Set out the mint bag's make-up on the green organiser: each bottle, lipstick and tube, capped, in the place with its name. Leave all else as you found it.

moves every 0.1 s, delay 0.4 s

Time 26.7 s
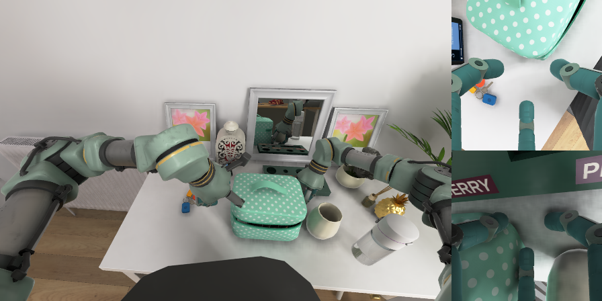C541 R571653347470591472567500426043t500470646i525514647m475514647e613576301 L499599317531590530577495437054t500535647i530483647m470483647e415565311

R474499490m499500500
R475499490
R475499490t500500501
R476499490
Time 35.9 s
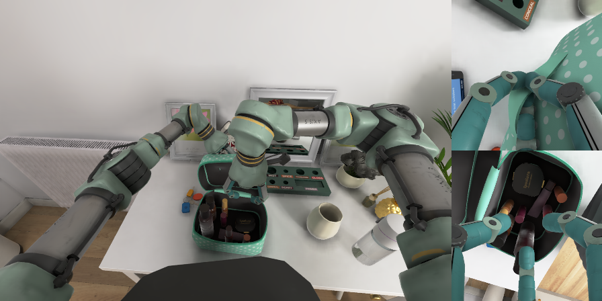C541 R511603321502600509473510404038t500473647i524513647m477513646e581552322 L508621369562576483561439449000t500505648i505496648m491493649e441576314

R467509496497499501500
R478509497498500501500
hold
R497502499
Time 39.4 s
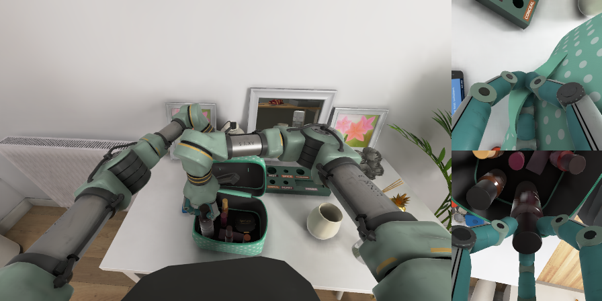C541 R484620318500600500474500403024t500481647i517510646m482511646e553566326 L508621369562576483560439449000t500505648i505496648m491493649e441576314

R500476499
R500463499
R500456499
R500452498
R500452499
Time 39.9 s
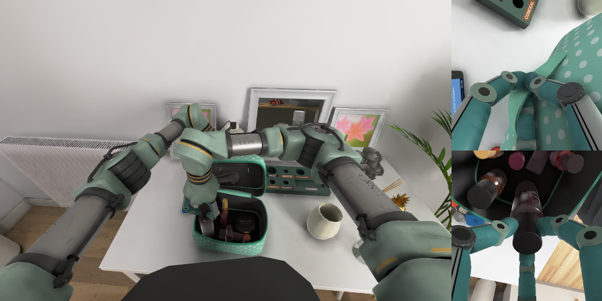C541 R484618318500600500474500403023t500481646i517510646m482511646e553565326 L508621369562576483560439449000t500505648i505496648m491493649e441576314

R500452499
R500453499
R500452498e498470497
R500453498
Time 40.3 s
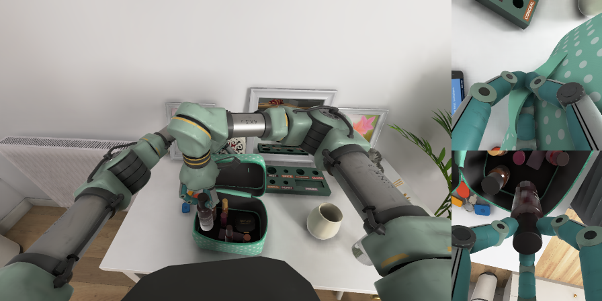C541 R484604318500600500474500403023t500481646i517510646m482511646e553555327 L508621369562576483560439449000t500505648i505496648m491493649e441576314

R500452499
R500453499
R502453500
R504454502
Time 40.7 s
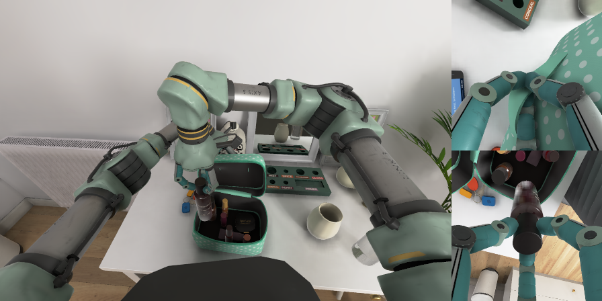C541 R484585318500600500474500403023t500481646i517510646m482511646e552541326 L508621369562576483560439449000t500505648i505496648m491493649e441576314

R509455507
R515458513
R525465523
R534473532
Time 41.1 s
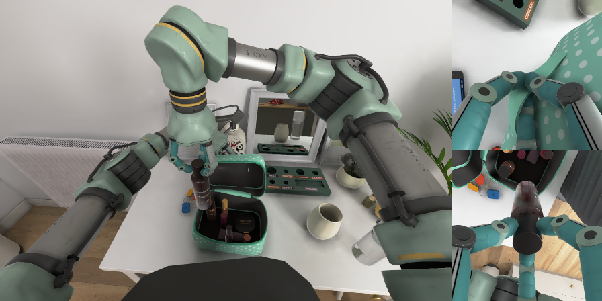C541 R484569319500600500474500403023t500481646i517510646m482511646e552528323 L508621369562576483560439449000t500505648i505496648m491493649e441576314

R541483540
R545490543
R547495545
R547495545501499500500
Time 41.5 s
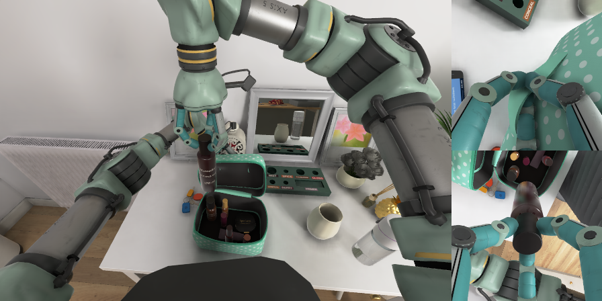C541 R492556326500600500474500403023t500482646i517510646m482511646e559518319 L508621369562576483560439449000t500505648i505496648m491493649e442576314

R547496545
R546496544
R546496544
R546496545
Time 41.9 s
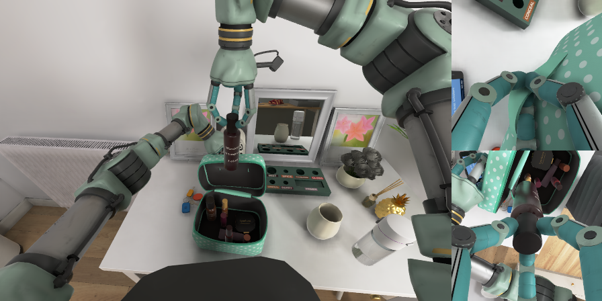C541 R506554340500600499474499403023t500481646i517510646m482511646e567516317 L508621369562576483560439449000t500505648i505496648m491493649e441576314

R546495545
R546495545t500515493i482487489m519488489
R545496543
R543498542
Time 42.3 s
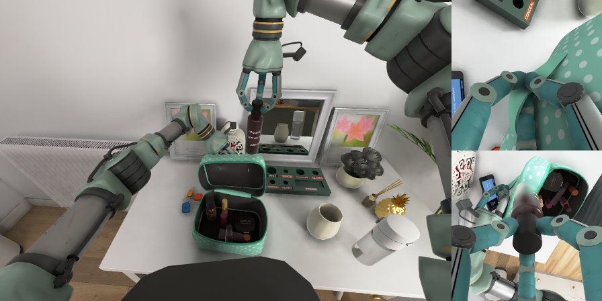C541 R525553359500600499475499403023t500481646i517510646m482511646e575514314 L508621369562576483561439449000t500505648i505496648m491493649e441576314

R539503538501499499500
R533510533
R525516524
R517520516
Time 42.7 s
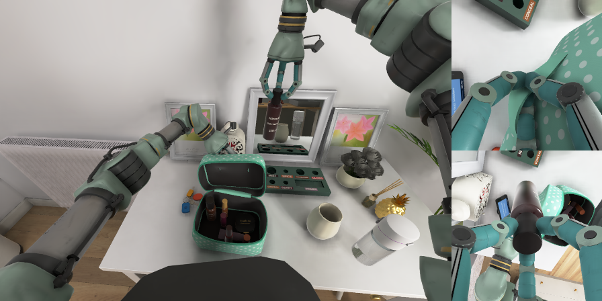C541 R539552373499600499475499403023t500481646i517510646m482511646e574513314 L508621369562576483561439449000t500505648i505496648m491493649e441576314

R511523508
R507526504
R504528500
R502529498
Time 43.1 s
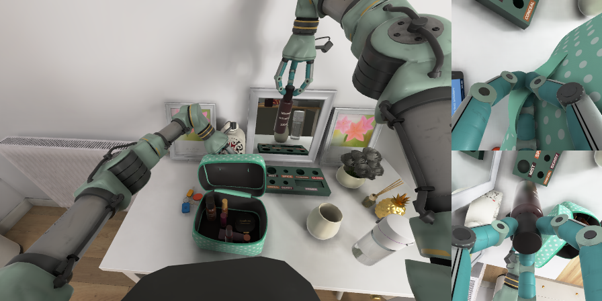C541 R551556385500600500475500403023t500481646i517510646m482511646e563517318 L508621368562576483561439449000t500505648i505496648m491493649e441576314

R500528497
R499528496
R499528496
R499528496
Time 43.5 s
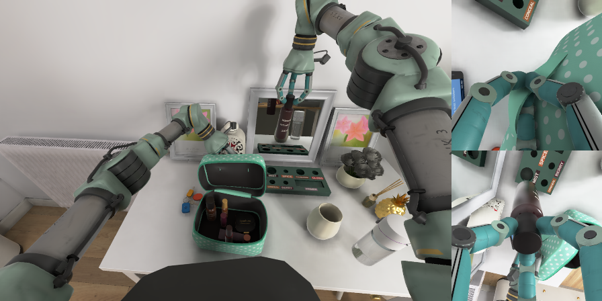C541 R554567388500600500476500403023t500481646i517510646m482511646e567524320 L508621368562576483561439449000t500505648i505496648m491493649e441576314

R499528497
R499528497e505524505
R499528497e504524505
R499528497
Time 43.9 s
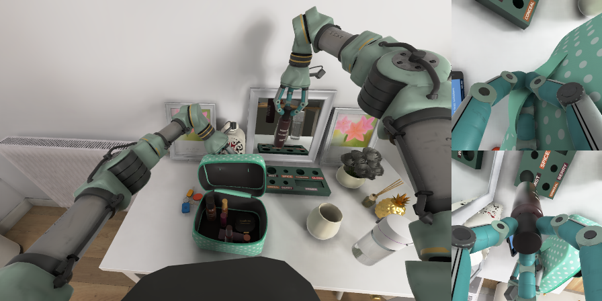C541 R554577388500600500476500403023t500481646i517510646m482511646e572528320 L508621368562576483561439449000t500505648i505496648m491493649e441576314

R499528498
R499526498
R499519497
Ri481489489
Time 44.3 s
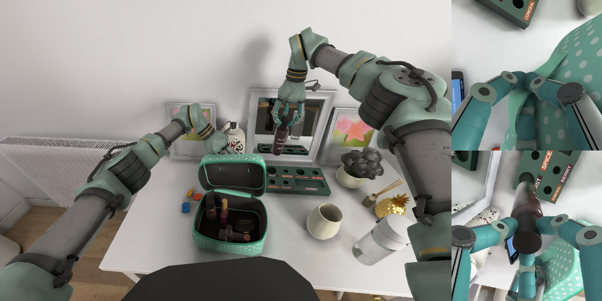C541 R554587388500600500475500403023t500481646i517510646m482511646e577535321 L508621368562576483561439449000t500505648i505496648m491493649e441576314

hold
hold
hold
hold
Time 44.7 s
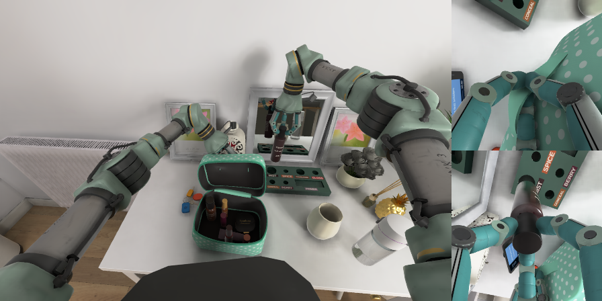C541 R554596388500600500475500403023t500481646i517510646m482511646e579541321 L508621368562576483561439449000t500505648i505496648m491493649e441576314

hold
R498497497
hold
hold
hold
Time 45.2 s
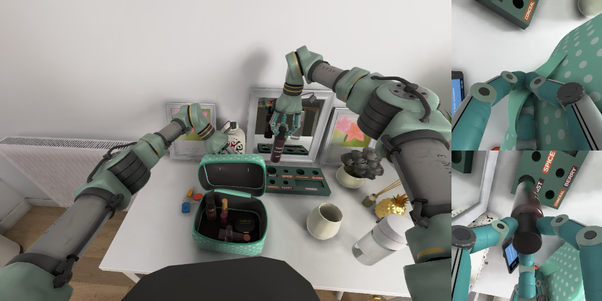C541 R554596388500600500476500403023t500481646i517510646m482511646e580541321 L508621368562576483561439449000t500505648i505496648m491493649e441576314

hold
hold
R499508498
R499519498
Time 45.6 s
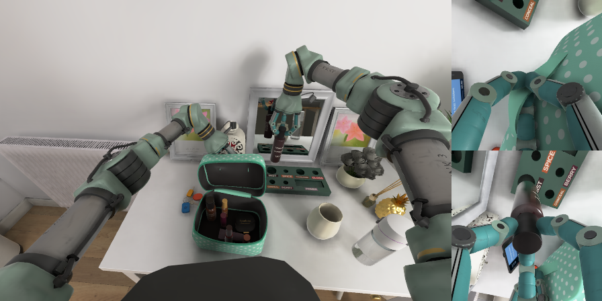C541 R554596388500600500476500403023t500481646i517510646m482511646e580541321 L508621368562576483561439449000t500505648i505496648m491493649e441576314

R499527497
R500528497
R500525498
R500521498
R499512498
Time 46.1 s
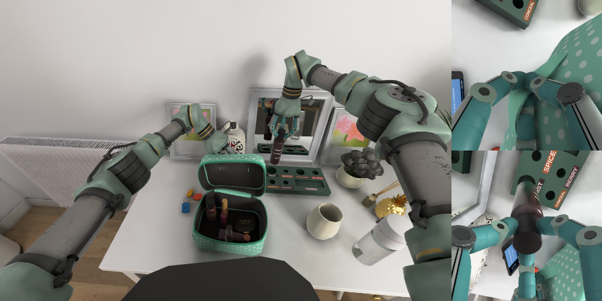C541 R554602388500600500476500403023t500481646i517510646m482511646e580544322 L508621368562576483561439449000t500505648i505496648m491493649e441576314

hold
R499499498
hold
hold
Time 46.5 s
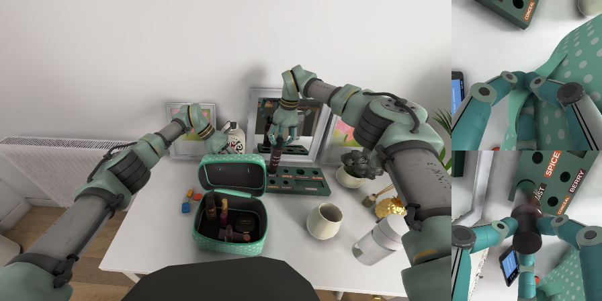C541 R554610388500600500476500403023t500481646i517510646m482511646e581549322 L508621368562576483561439449000t500505648i505496648m491493649e441576314

R499499498
R498502498
R498504498
R498505499
R499504499499500500500
R499504498
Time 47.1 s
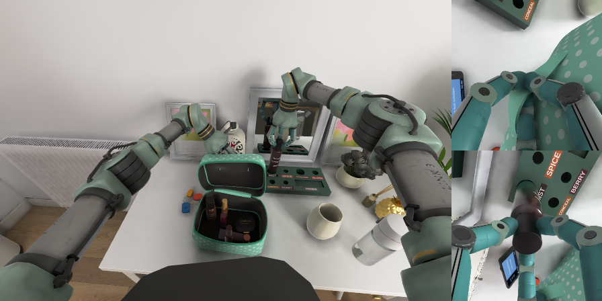C541 R554611388500600500476500403023t500481646i517510646m482511646e581550322 L508621368562576483561439449000t500505648i505496648m491493649e441576314

R499504498
R498504498
R499504498
R499504497
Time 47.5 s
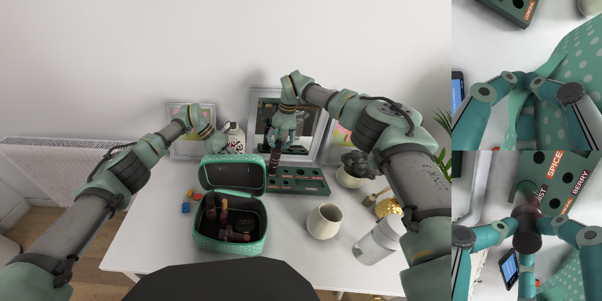C541 R553613388500600500476500403023t500481646i517510646m482511646e580551322 L508621368562576483561439449000t500505648i505496648m491493649e441576314

R499504497
R499504498
R499504498
R499504498
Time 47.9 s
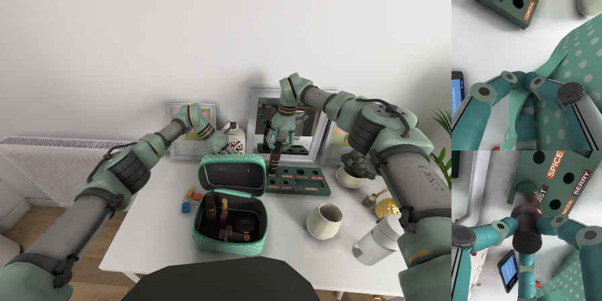C541 R553615388500600499476499403023t500481646i517510646m482511646e580552322 L508621368562576483561439449000t500505648i505496648m491493649e441576314

R499504498
R499504498
R499504498
R499504497i482487489m519488488
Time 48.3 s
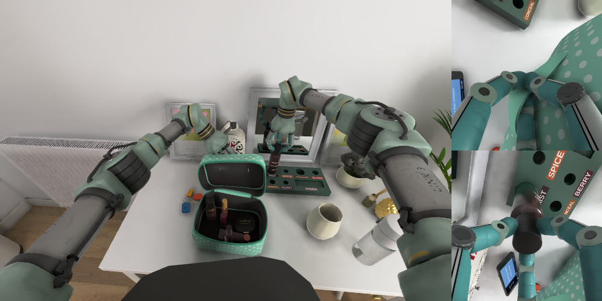C541 R553618388500600499476499403023t500481646i517510646m482511646e580554322 L508621368562576483561439449000t500505648i505496648m491493649e441576314

R500497498
R500497498
hold
hold
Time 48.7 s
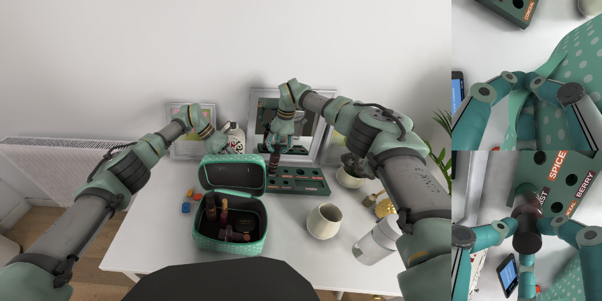C541 R553619388500600499476499403023t500481646i517510646m482510646e580555323 L508621369562576483561439449000t500505648i505496648m491493649e441576314

hold
hold
Rt500508496i490494495m510494495
R499499498t500501500i499500500m501500500
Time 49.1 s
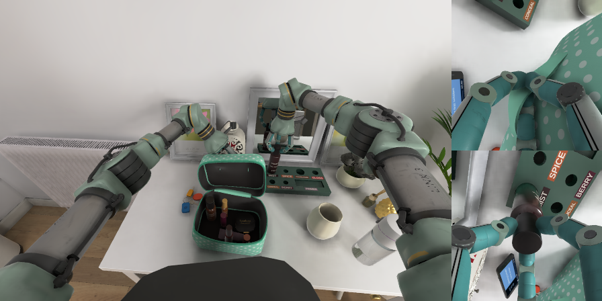C541 R553619388500600499476499403023t500481646i518509646m483510645e579554322 L508621369562576483561439449000t500505648i505496648m491493649e441576314

Rt500499500i501501500m499501500
Rt500498500i502501500m498501500
Rt500496500i503501500m497501500
Rt500493500i505503500m495503500
Rm494503500
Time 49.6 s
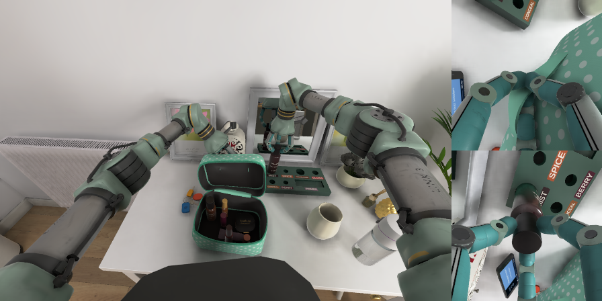C541 R553619388500600499476499403026t500480647i518510647m482511646e580554322 L508621369562576483561439449000t500505648i505496648m491493649e441576314

hold
Rm499500501
hold
R499492498
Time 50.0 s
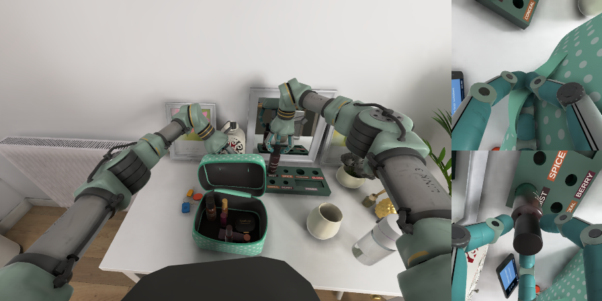C541 R553619388500600499476499403035t500474647i522512647m478513646e580555322 L508621369562576483561439449000t500505648i505496648m491493649e441576314

R499481498
R499472492t500506500i495498500m505497500
R500468480501499500500
R502475465m505497500 L499498497
R503487451500498500500t500503499i496498499m504498499
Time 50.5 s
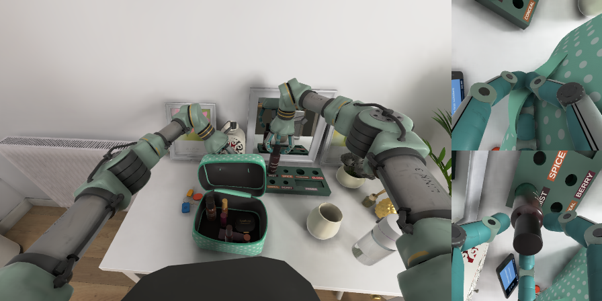C541 R553619388500600499476499403040t500472647i524513647m476514647e580554322 L508621368562576483561439449000t500505648i505496648m491493649e441576314

R503499441500498500500t500501500i498499500m501499500
R503506435499497500500
R502508434500497501500
R500508433499497501500
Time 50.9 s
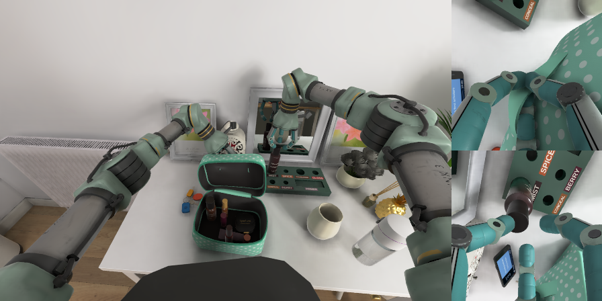C541 R554609381500600500476500403029t500478647i520512647m480511647e591548318 L508621368562576483560439449000t500505648i505496648m491493649e441576314

R495508434
R488508435499497500500
R479509438499497500500
R469509442499496500500
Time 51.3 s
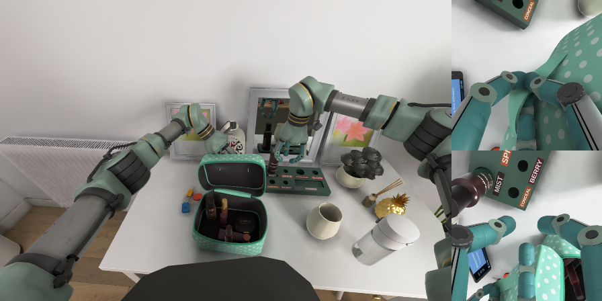C541 R555610362500600500479501402027t500478647i518511647m481511647e604549311 L508621369562576483561439449000t500505648i505496648m491493649e441576314

R461509449500497500500
R453509455500497500500
R447508462500497500500
R442507468499497500500
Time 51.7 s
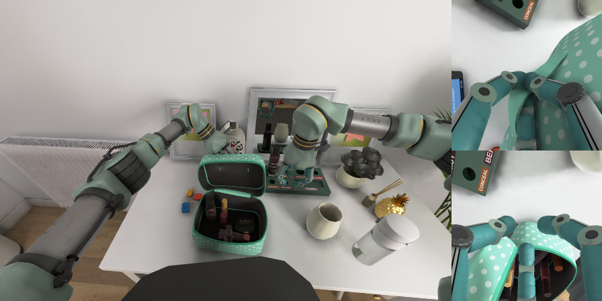C541 R550614337500600501483501401027t500478647i518511647m481511647e612553304 L508621369562576483561439449000t500505648i505496648m491493649e441576314

R439507473499497500500
R439507475500497500500
R441507476
R447506478500498501500
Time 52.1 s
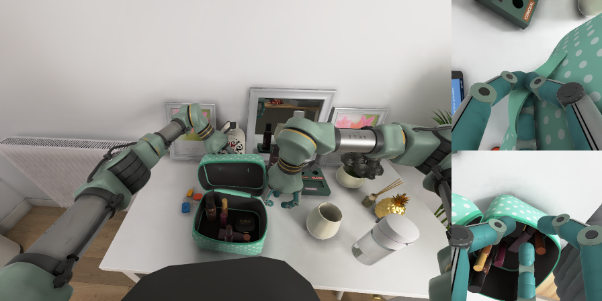C541 R536617323500600501486501401027t500478647i518511647m481511647e605556310 L508621369562576483561439449000t500505648i505496648m491493649e441576314

R456506482500498501500
R469506487
R481507492
R491504496
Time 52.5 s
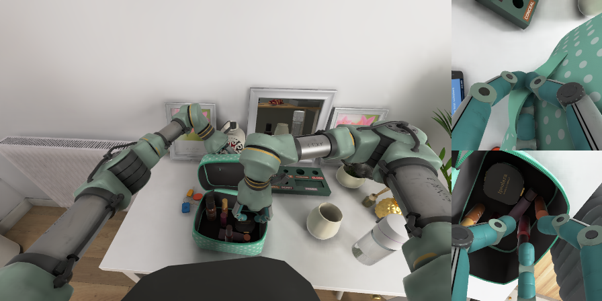C541 R515620314500600501490501401027t500478647i518511647m481511647e585560321 L508621369562576483561439449000t500505648i505496648m491493649e441576314

hold
hold
hold
hold
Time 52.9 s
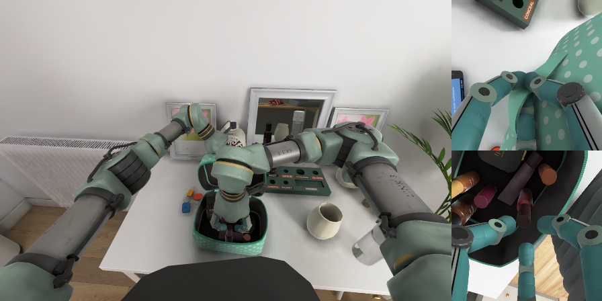C541 R503623309500600501492501400027t500478647i518511647m481511647e571564325 L508621369562576483560439449000t500505648i505496648m491493649e441576314

hold
R501499500
R501500500
hold
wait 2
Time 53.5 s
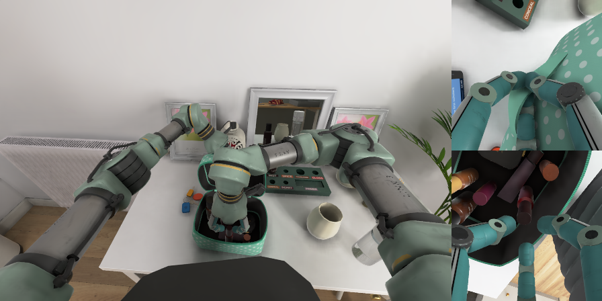C541 R502623309499600501492501400027t500478647i518511647m481511647e570564325 L508621369562576483560439449000t500505648i505496648m491493649e441576314

R500506500
R501513501499499499500
R501518502
R500517501
R500515500
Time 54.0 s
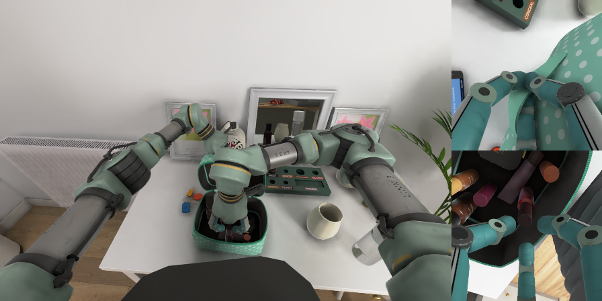C541 R502624309499600501492501400027t500478647i518511647m481511647e570564325 L508621369562576483561439449000t500505648i505496648m491493649e441576314

R500513499
R500508499
hold
hold
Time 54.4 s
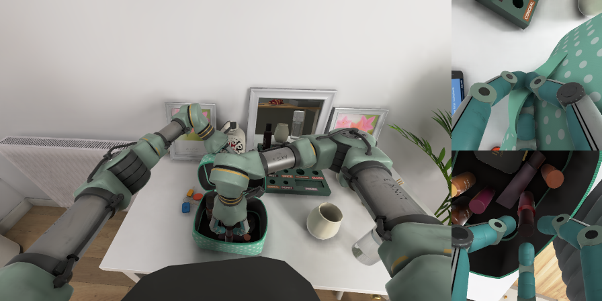C541 R502629310500600500492500400027t500478647i518511647m481511647e570568324 L508621369562576483561439449000t500505648i505496648m491493649e441576314

Rt500505500i496498500m504498500
Ri496497500m505497500
Rt500505500i496497500m505497500
Rt500505500i495497500m505497500
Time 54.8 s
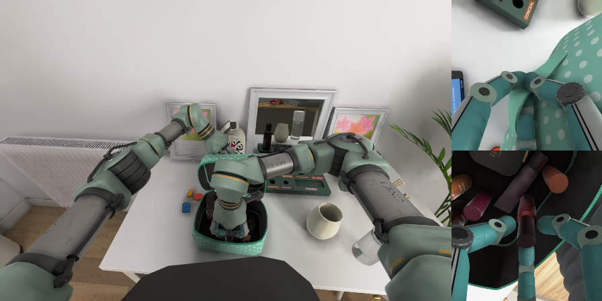C541 R502633310500600500492500400027t500478647i518511647m481511647e571570324 L508621369562576483560439449000t500505648i505496648m491493649e441576314

Rt500505500i495498500m505497500
Rt500501499i498499499m502499499
Rt500507496i491495495m510495494
Rt500512493i484490490m517490489
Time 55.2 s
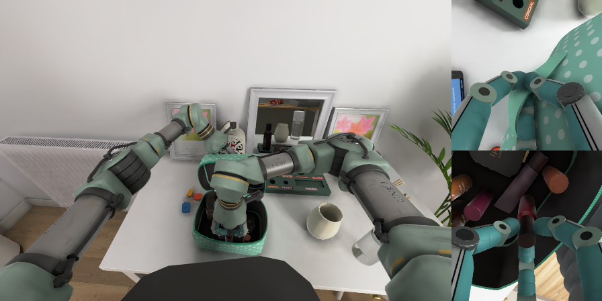C541 R502633310500600500492500400017t500484647i514508647m485508647e571570324 L508621369562576483561439449000t500505648i505496648m491493649e441576314

Rt500517491i480488487m521488486
hold
hold
hold
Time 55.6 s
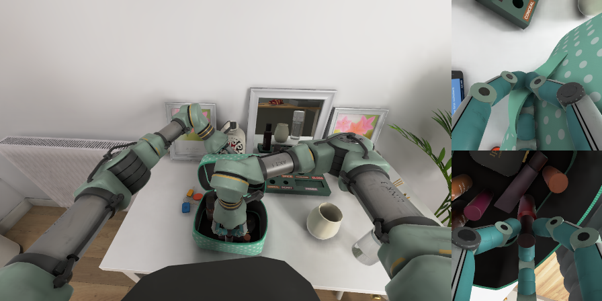C541 R502633310500600500492500400014t500485647i513507647m487508647e571570324 L508621369562576483561439449000t500505648i505496648m491493649e441576314

R500497499t500515492
R500488499
R499476499
R499463499
R499456498
R500452499
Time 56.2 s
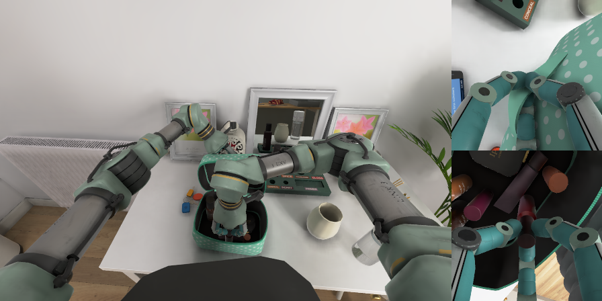C541 R502633310500600500492500400013t500486646i512507646m488507646e571570324 L508621369562576483560439449000t500505648i505496648m491493649e441576314

R501451499
R505452502
R511455504
R522462510
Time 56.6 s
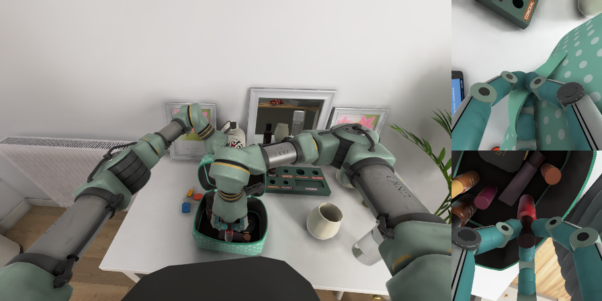C541 R502620310500600500492500400013t500486646i512507646m488507646e570560325 L508621369562576483560439449000t500505648i505496648m491493649e441576314

R534471516i481489487m519488488
R547485522
R555498526
R559507528
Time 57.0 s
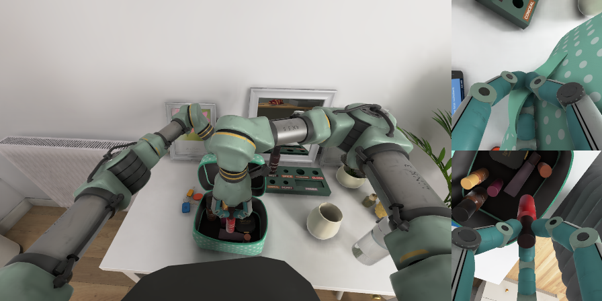C541 R504606311500600500493500400013t500486646i512507646m488507646e572551325 L508621369562576483560439449000t500505648i505496648m491493649e441576314

R559510529
R559511529
R558511530
R557511531
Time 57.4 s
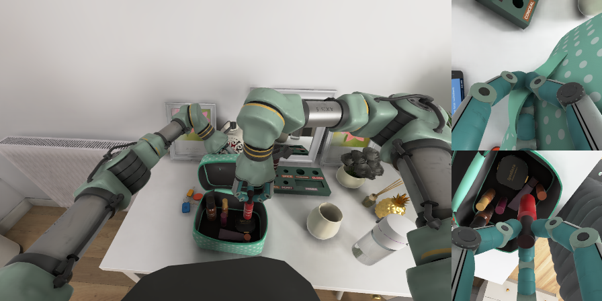C541 R519599318500600500492500400012t500486646i512507646m487507646e588546319 L508621369562576483560439449000t500505648i505496648m491493649e441576314

R555511533
R554511536
R552511538
R551511540
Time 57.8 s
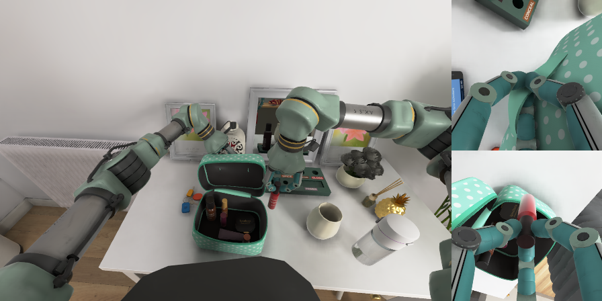C541 R542604330500600499492499400012t500486646i512507646m487507646e610548306 L508621369562576483561439449000t500505648i505496648m491493649e441576314

R550511541
R548511543501501500500
R547511545
R545511546
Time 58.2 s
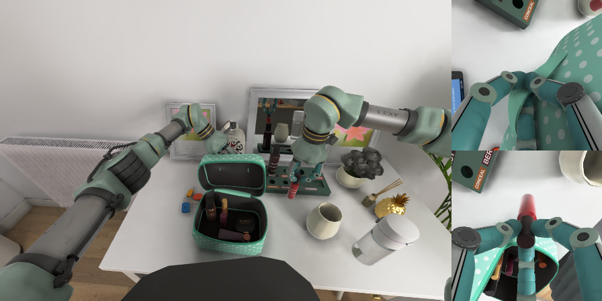C541 R559608342500600499492499400012t500486646i512507646m487507646e616549300 L508621369562576483561439449000t500505648i505496648m491493649e441576314

R544510546501500499500
R544510546
R542510546
R538511541
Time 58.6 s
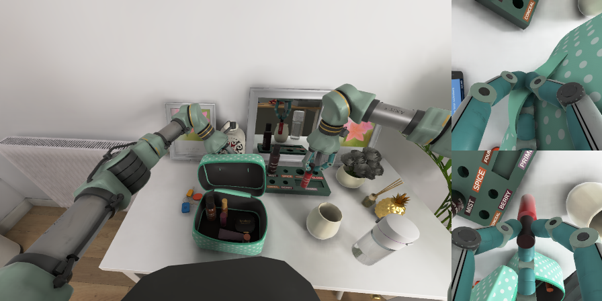C541 R577612357499600499492499400012t500486646i512507646m487507646e618550299 L508621369562576483561439449000t500505648i505496648m491493649e441576314

R531511534
R520514522
R510515511
R502511503
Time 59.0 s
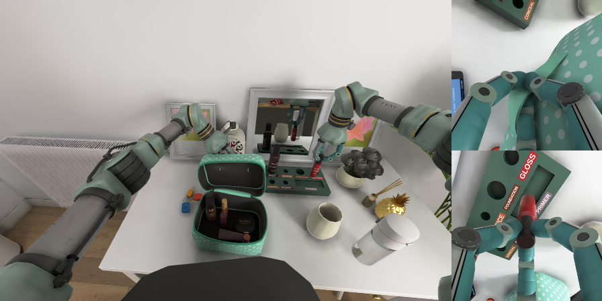C541 R594617374499600499491499400012t500486646i512507646m487507646e611552305 L508621369562576483561439449000t500505648i505496648m491493649e440576314

hold
hold
R498498497
hold
